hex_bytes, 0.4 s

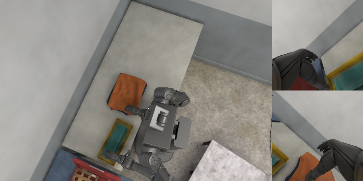R -95 1772 340, -35 93 14, -86 -37 35, 80, tips 12 -7 104, 18 85 105, 4 86 105, -10 86 103, -23 84 88. L -235 1786 18, -31 94 11, 89 33 -33, 80, tips 12 7 104, 18 -86 105, 4 -86 105, -11 -86 103, -24 -85 87. Base. Camera 2825, -3 96 28, 100 3 0

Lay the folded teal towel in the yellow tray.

80A7FE7F48008008000008008008008008008008008008008008008008008008007FA7FC7F3800800800000800800800800800800800800800800800800800800800800800800
